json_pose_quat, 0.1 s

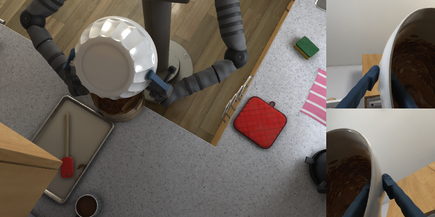R 480 -221 1231, -14 21 97, 1 -98 22, 5. L 528 31 1230, 2 -25 97, -32 -92 -23, 6. Camera 883 115 2120, -26 -2 -97, -10 100 0
{"right": {"position": [0.480, -0.221, 1.231], "rotation": [0.011, 0.071, -0.109, -0.991], "gripper": 0.005}, "left": {"position": [0.528, 0.031, 1.230], "rotation": [0.159, 0.030, -0.123, 0.979], "gripper": 0.006}}

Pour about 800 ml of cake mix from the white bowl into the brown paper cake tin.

{"right": {"position": [0.482, -0.220, 1.238], "rotation": [0.016, 0.068, -0.113, -0.991], "gripper": 0.000}, "left": {"position": [0.528, 0.027, 1.237], "rotation": [0.174, 0.042, -0.124, 0.976], "gripper": 0.000}}
